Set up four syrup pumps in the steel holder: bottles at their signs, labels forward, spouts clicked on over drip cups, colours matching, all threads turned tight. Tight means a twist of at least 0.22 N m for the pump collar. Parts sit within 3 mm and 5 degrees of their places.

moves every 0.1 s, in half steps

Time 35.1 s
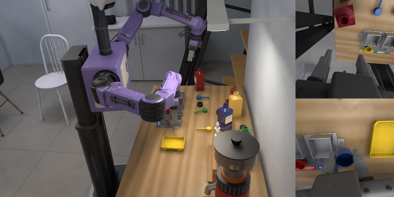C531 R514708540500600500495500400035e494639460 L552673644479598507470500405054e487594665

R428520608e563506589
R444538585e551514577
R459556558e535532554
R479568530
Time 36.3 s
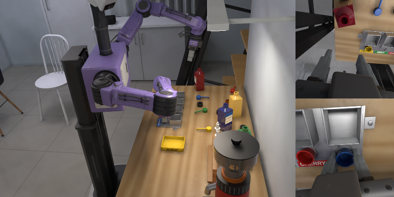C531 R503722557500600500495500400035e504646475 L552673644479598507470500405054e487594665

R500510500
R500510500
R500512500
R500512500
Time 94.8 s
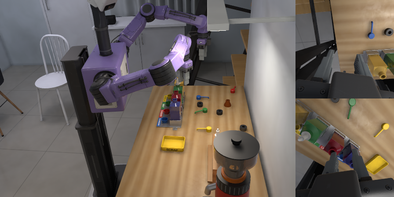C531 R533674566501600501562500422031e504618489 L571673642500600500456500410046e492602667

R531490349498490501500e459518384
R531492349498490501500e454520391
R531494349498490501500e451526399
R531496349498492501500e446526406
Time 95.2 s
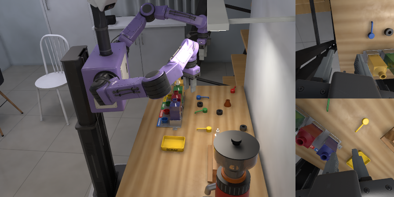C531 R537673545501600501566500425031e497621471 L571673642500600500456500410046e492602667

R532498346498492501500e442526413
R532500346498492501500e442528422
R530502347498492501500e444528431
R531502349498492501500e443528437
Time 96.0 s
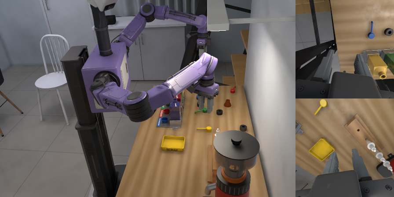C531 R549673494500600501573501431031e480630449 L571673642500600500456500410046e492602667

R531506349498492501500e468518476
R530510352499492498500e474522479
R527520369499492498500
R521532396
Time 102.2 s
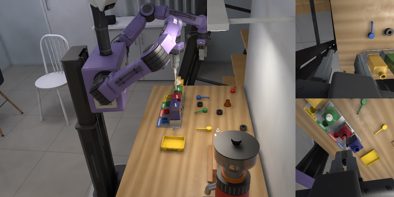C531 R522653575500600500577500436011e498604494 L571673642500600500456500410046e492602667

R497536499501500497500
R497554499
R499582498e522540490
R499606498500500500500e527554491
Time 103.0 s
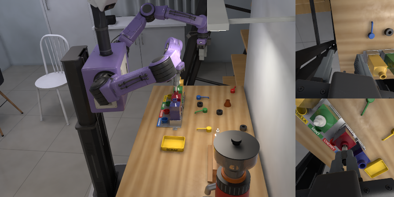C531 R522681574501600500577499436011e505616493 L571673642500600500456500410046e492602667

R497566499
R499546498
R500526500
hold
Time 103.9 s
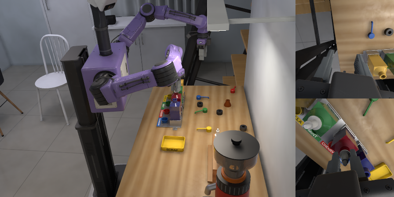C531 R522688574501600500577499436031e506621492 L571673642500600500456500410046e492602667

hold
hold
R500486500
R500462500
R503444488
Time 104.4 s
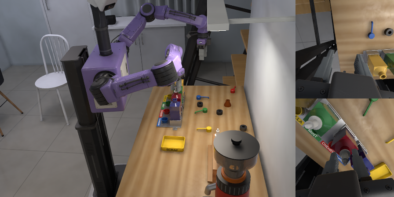C531 R522687574501600500577499436031e506620492 L571673642500600500456500410046e492602667

R508438465e482474467
R516444432e476484441
R523456402e468496416
R530466379e460506399
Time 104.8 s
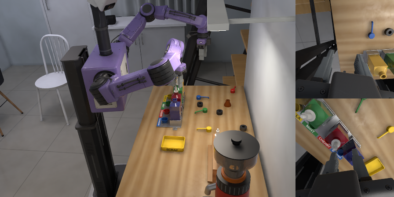C531 R524677566501600500577499436031e502617484 L571673643500600500456500410046e492602667

R533476366
R533482362
R532486360e442516404
R534488359e441524411
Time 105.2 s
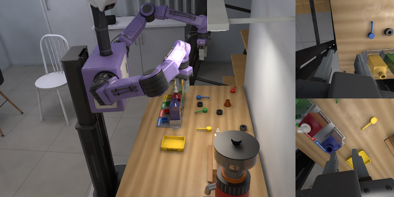C531 R530674545501600501577500436031e494619468 L571673642500600500456500410046e492602667

R534492359e440528418
R535496356e440530427
R533498357e442532435
R533500357
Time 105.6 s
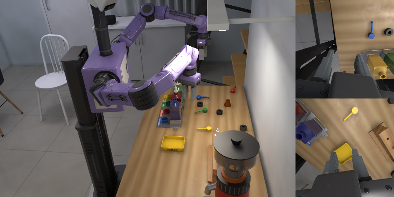C531 R535673522501600501577500436031e484623455 L571673642500600500456500410046e492602667

R534500359498500501500
R535502356
R536500358
R536500358498500501500e461526470
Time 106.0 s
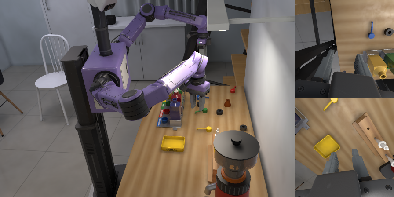C531 R540672503501600501577500436031e476627447 L571673642500600500456500410046e492602667

R534500359e468528476
R533502357
R533504357
R534506359
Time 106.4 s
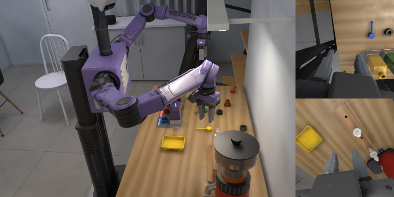C531 R546672480500600501577500436031e471631443 L571673642500600500456500410046e492602667

R533510362498500501500
R529520377
R523532405
R515532439
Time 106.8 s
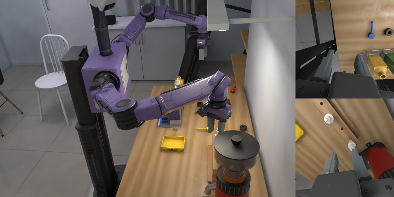C531 R552675457500600501577501436031e470633443 L571673642500600500456500410046e492602667

R508522467
hold
hold
hold
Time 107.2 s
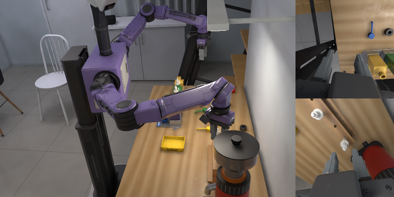C531 R553678453500600500577500436031e470634443 L571673642500600500456500410046e492602667

hold
R501524502
R502548504500500500495e501522497
R501566502
R501570502500500500495
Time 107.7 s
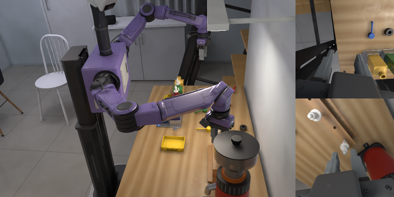C531 R553684453500600500577500436026e470636442 L571673642500600500456500410046e492602667

R500556500
R500538500500500500496
R498520501
R500510500
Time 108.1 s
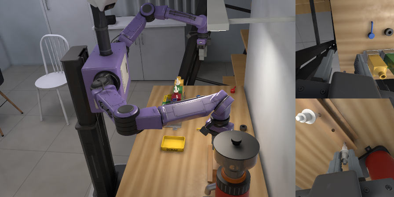C531 R553691453500600500577500436017e470638442 L571673642500600500456500410046e492602667

hold
R500502500
hold
R498500501500500500495
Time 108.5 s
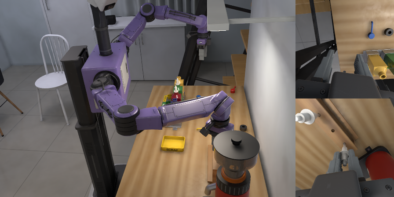C531 R553692453500600500577500436017e470638442 L571673642500600500456500410046e492602667

hold
R500500500500500500495
R500500500500500500496
hold
R500500500500500500497
R500494500500500500497
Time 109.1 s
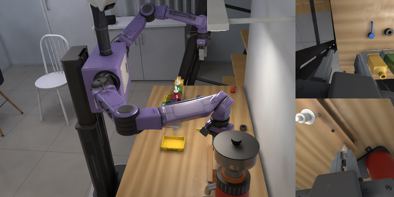C531 R553692453500600500577500436011e470638442 L571673642500600500456500410046e492602667

R500472500500500500497
R500442500500500500497
R500406500500500500497
R498384505500500500497
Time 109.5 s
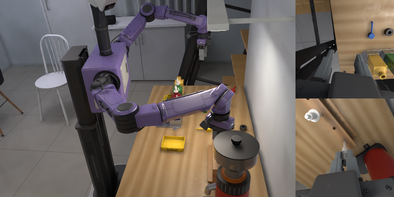C531 R553682453500600500577500436011e470636442 L571673642500600500456500410046e492602667

R494388519500500500497
R486406540500500500497e501470506
R474430575500500500504e497476504
R464448604e496482502
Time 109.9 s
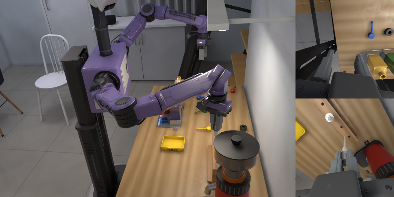C531 R551667461500600500577500436011e470631443 L571673642500600500456500410046e492602667

R457462626
R453470636
R453476641
R451480642
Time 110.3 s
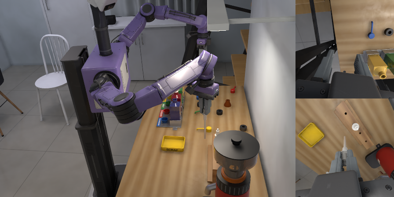C531 R543662482501600500577499436011e470627444 L571673642500600500456500410046e492602667

R451480642e523472520
R449482643e531470527
R449480643e536466533
R451480642e540460541
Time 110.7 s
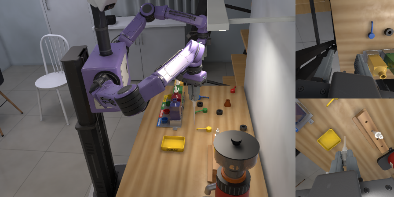C531 R535659504500600499577499436011e474622448 L571673642500600500456500410046e492602667

R452480643e543456548
R452480643e547454555
R450480644e547450564
R450480644e548450572
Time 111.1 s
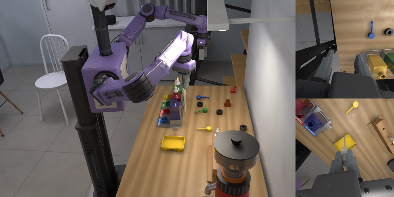C531 R528656527500600499577499436011e481615456 L571673642500600500456500410046e492602667

R449480643e546450580
R452482639e544452585
R458484623e537458580
R466486599e529468568
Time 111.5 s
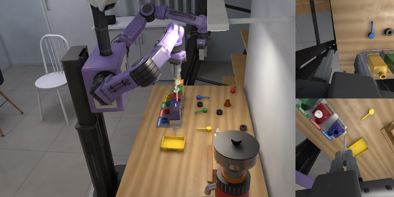C531 R521653546500600499577499436011e488606469 L571673642500600500456500410046e492602667

R478492564
hold
hold
hold
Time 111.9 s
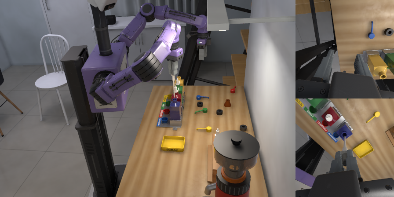C531 R518652554500600500577500436011e490604475 L571673642500600500456500410046e492602667

hold
hold
R502506504
R502516504502500499500
R502534504
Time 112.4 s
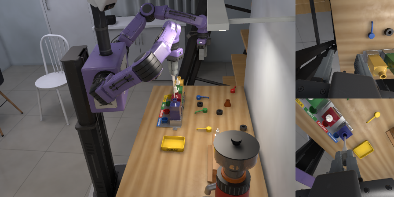C531 R518653554500600500577500436011e491604475 L571673642500600500456500410046e492602667

R501554502
R502582499e521540492
R500604500e526552490
R500620500e529560490
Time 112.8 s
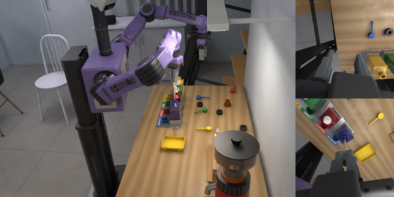C531 R519664554500600501577500436011e494610474 L571673642500600500456500410046e492602667

R500622500e528560493
R499608498e523554498
R497590499e519546498
R497566499e513534498
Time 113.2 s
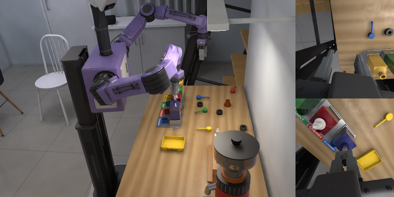C531 R519682554500600501577500436011e498619473 L571673642500600500456500410046e492602667

R498546501e509524500
R500526500
hold
hold
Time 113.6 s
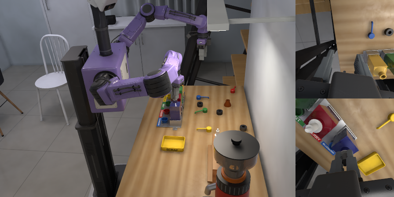C531 R519688554500600501577500436011e499622473 L571673642500600500456500410046e492602667

hold
R500500500500500500520
hold
hold
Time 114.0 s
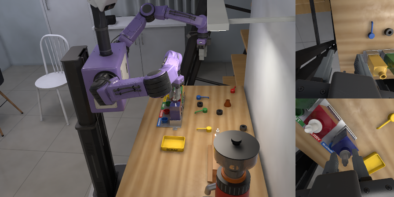C531 R519688554500600501577500436031e499622473 L571673642500600500456500410046e492602667

hold
R500496500
R500476500
R501454497
R506444481
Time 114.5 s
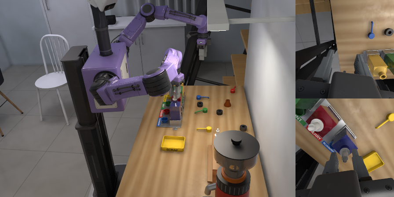C531 R519685554500600501577500436031e498620473 L571673642500600500456500410046e492602667

R517446461502500499500e473486467
R532458429505500496500e460510437
R545470400506500495500
R553480381508500494500
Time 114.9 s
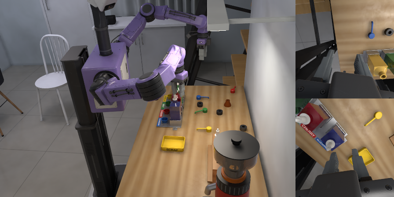C531 R524677543502600504577501436031e492620465 L571673643500600500456500410046e492602667

R556486373507500492500
R558490372507500492500e430542421
R558492372507500492500
R558492372507500492500
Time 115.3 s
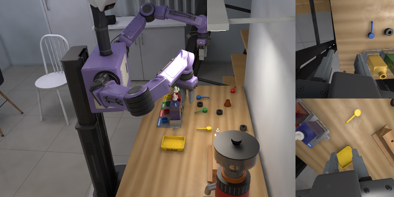C531 R532676525506599508577501436031e481626451 L571673642500600500456500410046e492602667

R559492369507500492500
R559492369507500492500
R557492370507502492500e450532466
R557494370507502492500
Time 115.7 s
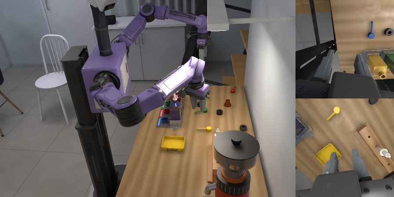C531 R543674502511599513577500436031e472631444 L571673642500600500456500410046e492602667

R559494369507500492500
R559500374507500492500
R556506382507500492500
R547518408505500493500
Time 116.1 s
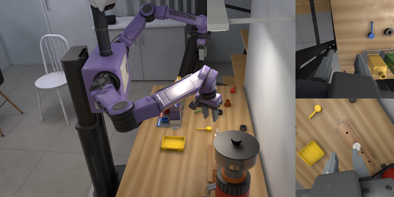C531 R553674482515597518577500436031e468634441 L571673642500600500456500410046e492602667

R536526438505500496500
R522524467503500496500
hold
hold
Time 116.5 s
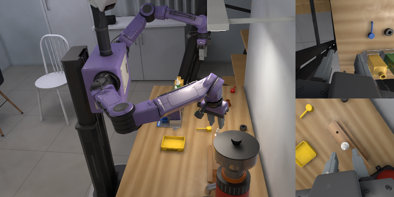C531 R556678476516597520577500436031e467635441 L571673642500600500456500410046e492602667

hold
hold
R505522506
R508544512500500500495
R510562515
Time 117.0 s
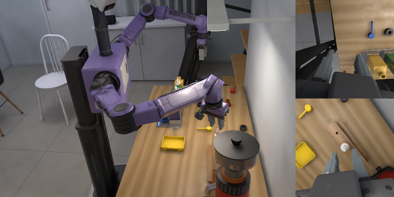C531 R557679476516597520577500436029e468636441 L571673642500600500456500410046e492602667

R512566516500500500495
R511554513e510522502
R506538508500500500496e508514503
R502520504e503508501
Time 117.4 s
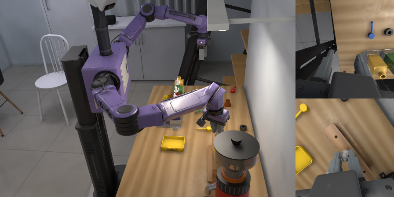C531 R558689479516597520577500436017e470639442 L571673642500600500456500410046e492602667

R501510502e500504500
hold
hold
hold
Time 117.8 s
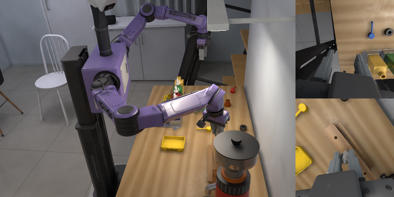C531 R559691479516597520577500436017e470639442 L571673642500600500456500410046e492602667

R500500500500500500495
hold
R500500500500500500496
hold
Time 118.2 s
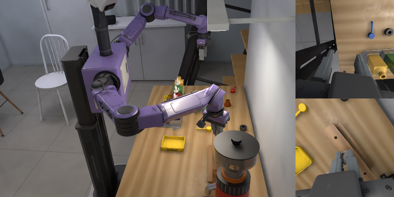C531 R559691479516597520577500436012e470639442 L571673642500600500456500410046e492602667

R500496500500500500496
R500472500
R500442500
R500408500
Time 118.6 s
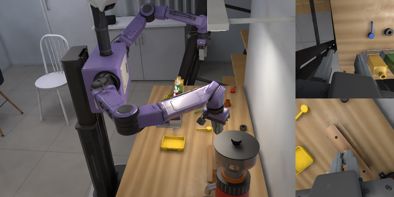C531 R559686479516597520577500436011e470638442 L571673642500600500456500410046e492602667

R497386504
R494388521500496500500
R491406545500494500500
R485432579500490500500e520476515
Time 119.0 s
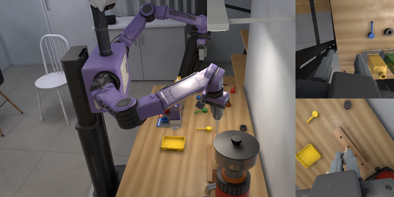C531 R558670481516597520578500437011e471632443 L571673642500600500456500410046e492602667

R480452610500488500500e527480518
R474466630500486500500e533482522
R471474641500484500500e541478529
R471480645500484500500e543476533
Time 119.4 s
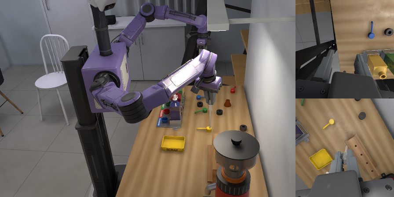C531 R554664500515597521582499443011e476629447 L571673642500600500456500410046e492602667

R471482645503484501500e548476539
R471484645503484501500e551474544
R471484645502484499500e551472551
R471486645500484500500e556470560
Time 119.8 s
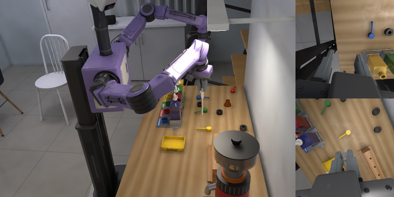C531 R549661526513597522587500451011e484625454 L571673642500600500456500410046e492602667

R471486645500484500500e555468567
R471484645500484500500e556470575
R471484645502484499500e555472580
R471484645502484499500e552472588
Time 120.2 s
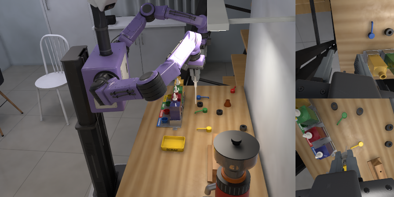C531 R544658550511597523591500459011e493620465 L571673642500600500456500410046e492602667

R468484645502486499500e548474594
R468484645500486500500e543472602
R471484645500486500500e539478608
R471484645502484499500e535480614
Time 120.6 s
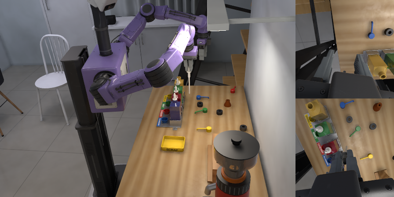C531 R539656573508597523594500467011e500615482 L571673642500600500456500410046e492602667

R471484645502484499500e528484617
R471484645502484499500e520486624
R471484645502484499500e511490628
R471484645502484499500e504494632
